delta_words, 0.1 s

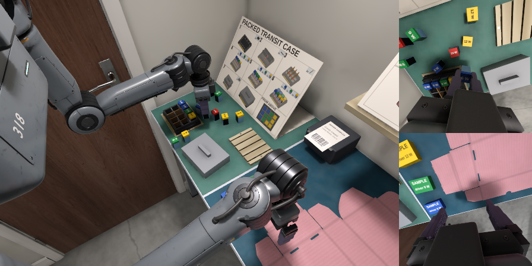R 94 605 235, 0 100 0, 37 0 -93, 94. L -63 637 673, 1 100 0, 6 0 -100, 23. Base. Camera 739, -10 75 65, 99 13 0

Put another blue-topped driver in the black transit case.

R right 0 tipaway 0 L left 47 away 34 ccw 9 close 6 B500500500
